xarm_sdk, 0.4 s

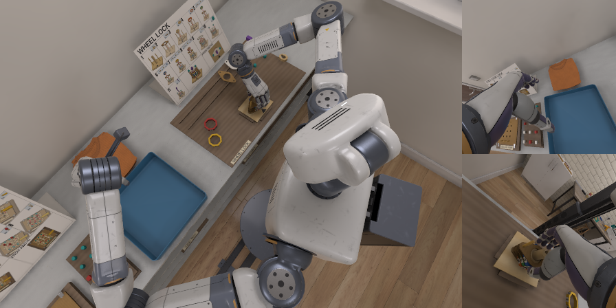R 311 -409 916, 3 9 -100, -96 27 -1, 61, tips 15 9 124, 21 84 126, 4 84 126, -13 83 122, -28 85 109. L 586 145 1205, 0 0 -100, -100 0 0, 96, tips 15 12 123, 21 -106 124, 4 -106 125, -13 -107 122, -28 -104 102. Base. Camera 176 182 1880, 15 -30 -94, -94 -35 -3
right.set_servo_cartesian([311.1, -409.3, 916.3, -179.7, 5.3, -105.8])
right.set_gripper_position(536)
right.move_thumb(15.0, 8.7, 124.4)
right.move_index(20.6, 84.3, 125.7)
right.move_middle(4.3, 84.4, 125.6)
right.move_ring(-12.7, 83.0, 121.7)
right.move_little(-28.0, 85.4, 109.4)
left.set_servo_cartesian([586.3, 144.5, 1205.3, 180.0, 0.0, -89.9])
left.set_gripper_position(850)
left.move_thumb(15.1, 12.0, 123.1)
left.move_index(21.1, -105.7, 124.2)
left.move_middle(4.0, -106.2, 125.3)
left.move_ring(-12.5, -106.9, 121.5)
left.move_little(-28.1, -104.4, 102.2)
base.move(0.0, 0.0, 0.0)

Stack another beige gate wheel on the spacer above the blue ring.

right.set_servo_cartesian([311.1, -409.2, 923.3, -179.6, 5.3, -105.8])
right.set_gripper_position(534)
right.move_thumb(15.1, 8.9, 124.4)
right.move_index(20.6, 84.8, 125.7)
right.move_middle(4.4, 84.9, 125.6)
right.move_ring(-12.7, 85.1, 121.6)
right.move_little(-27.8, 85.6, 109.3)
left.set_servo_cartesian([586.2, 144.6, 1212.3, 180.0, 0.0, -89.9])
